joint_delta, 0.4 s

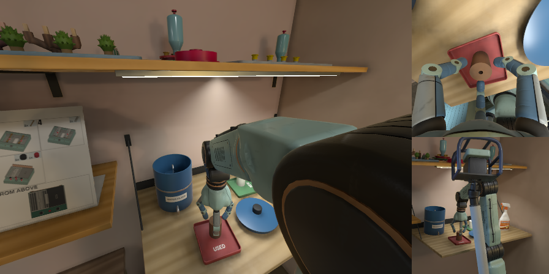R joints 34 -13 119 9 62 133, 300 -170 61, 1 -1 -100, -99 -16 0, 56, tips 0 -36 146, 31 18 146, -31 19 147. Torso joints 28. Base. Head -50 22. Camera 81 139 510, 60 -71 -37, -77 -64 0

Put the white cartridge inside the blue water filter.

R564539410511564479501t500499500i500501500m499501500 B500500500
